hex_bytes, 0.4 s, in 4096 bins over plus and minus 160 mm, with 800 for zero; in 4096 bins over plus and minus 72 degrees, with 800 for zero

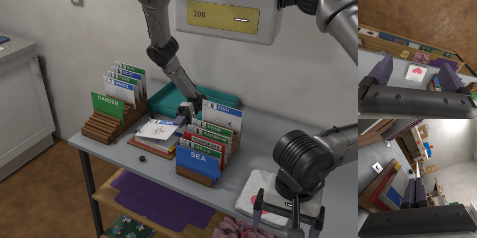R -2 858 1191, -51 8 -86, -26 -96 7, 2. L 205 556 434, 0 100 0, -92 0 40, 94. Base. Camera 943, 0 57 82, 100 0 0

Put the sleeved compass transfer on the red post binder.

7F27F87FE802805827FF9800800800800800800000800800800
